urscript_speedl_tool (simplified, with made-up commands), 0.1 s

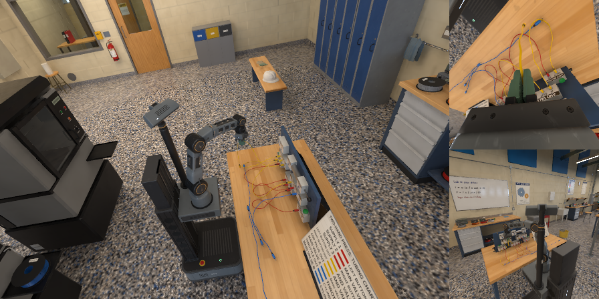R -30 1004 1216, 1 100 0, 36 0 93, 3. Base. Camera 1327, -10 65 75, 99 15 0

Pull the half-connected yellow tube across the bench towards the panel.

speedl(in_tool([0.000, 0.000, 0.000, 0.00, 0.00, 0.00]), a=5)
rq_move(255)
set_base([0.000, 0.000, 0.00])
